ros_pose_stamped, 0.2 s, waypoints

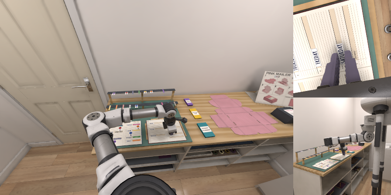R 615 -199 878, 0 -21 -98, -100 -2 0, 11. Base. Camera 256 -6 1483, 78 -5 -63, -7 -100 0
pose: {position: {x: 0.6155, y: -0.1987, z: 0.8783}, orientation: {x: 0.710, y: -0.696, z: 0.075, w: 0.077}}
gripper: {position: 0.0114}
base: {forward: 0.0000, left: 0.0000, turn_left: 0.000}

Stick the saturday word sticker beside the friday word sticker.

pose: {position: {x: 0.6167, y: -0.1977, z: 0.8703}, orientation: {x: 0.710, y: -0.696, z: 0.075, w: 0.076}}
gripper: {position: 0.0091}
base: {forward: -0.0001, left: -0.0002, turn_left: 0.000}
